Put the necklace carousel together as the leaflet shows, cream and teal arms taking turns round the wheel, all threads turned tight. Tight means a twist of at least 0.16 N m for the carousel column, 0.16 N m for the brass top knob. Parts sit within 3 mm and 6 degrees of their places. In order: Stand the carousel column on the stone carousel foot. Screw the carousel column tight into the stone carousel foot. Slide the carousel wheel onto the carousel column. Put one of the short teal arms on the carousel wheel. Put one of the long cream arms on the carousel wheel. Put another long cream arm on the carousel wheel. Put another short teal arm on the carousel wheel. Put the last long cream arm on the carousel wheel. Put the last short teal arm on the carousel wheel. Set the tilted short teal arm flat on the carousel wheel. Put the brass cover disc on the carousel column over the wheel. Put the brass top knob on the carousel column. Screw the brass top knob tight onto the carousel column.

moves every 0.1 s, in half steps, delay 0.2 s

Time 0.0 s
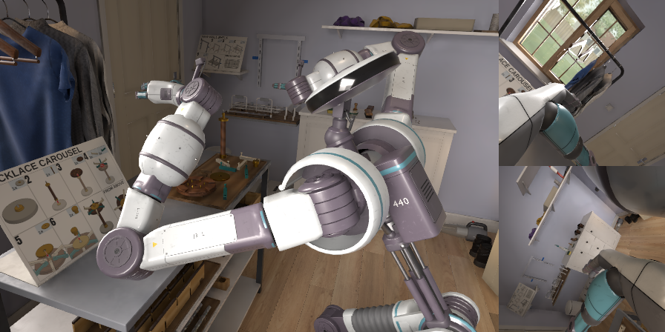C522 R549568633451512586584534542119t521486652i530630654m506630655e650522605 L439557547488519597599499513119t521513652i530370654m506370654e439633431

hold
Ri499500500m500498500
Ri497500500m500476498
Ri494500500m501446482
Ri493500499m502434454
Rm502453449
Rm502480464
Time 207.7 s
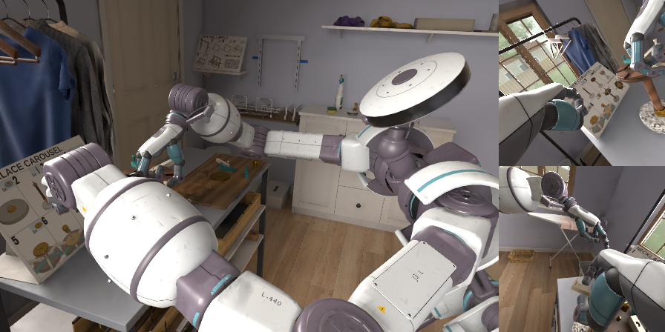C522 R455604460517596476426496433009t524537633i526580635m509554593e514609578 L413603417477594523566533432000t545404617i540364650m507451581e533594328

R514500524500464498500
R512500524500466498500
R510500523500466498500
R510500523500468500500
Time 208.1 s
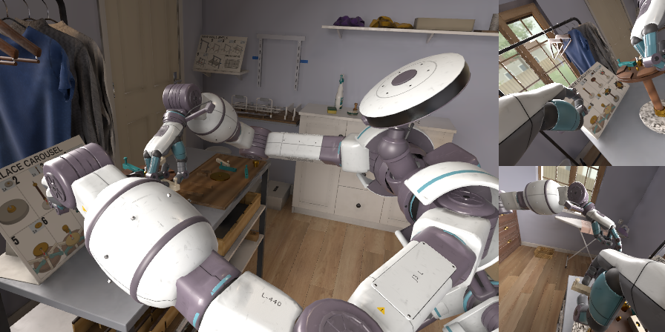C522 R459604465522596481446495416009t524537633i526580635m509554593e515610579 L413603417477594523566533432000t545404617i540364650m507451581e533594328

R508500523502468500500
R506500521502470500500
R505500519502472498500
R503502520500474498500
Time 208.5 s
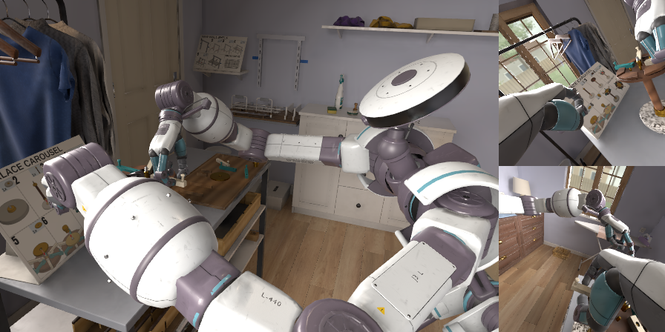C522 R461604470526596486466495406009t524537633i526580635m509554593e514611577 L413603417477594523566533432000t545404617i540364650m507451581e533594328

R501500520500474500500
R501500516500480500500
hold
hold
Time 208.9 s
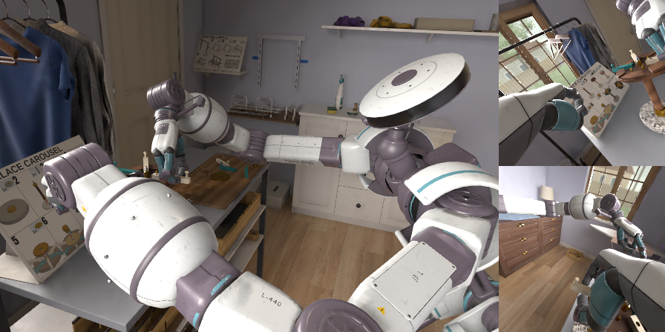C522 R462604474528596491484495401009t524537633i526580635m509554593e512612575 L413603417477594523566533432000t545404617i540364650m507451581e533594328

R500500500502500500500
R500500500
hold
R501500506500492500500e500494500
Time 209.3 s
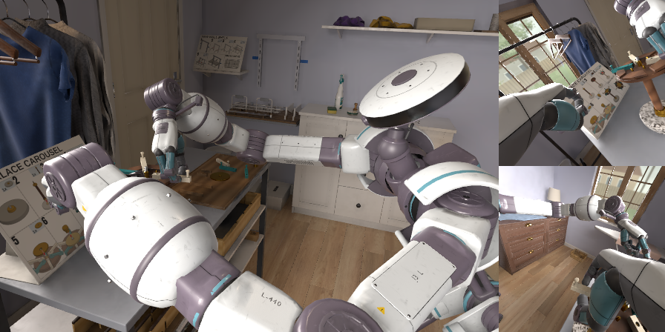C522 R462604475528596492486496401009t524537633i526580635m509554593e512612574 L413603417477594523566533432000t545404617i540364650m507451581e533594328

R500500512500486500500
R500500514500484500500
R500498510500486500500t500498501i499502500
R499476506500490500500t500495501i499504500
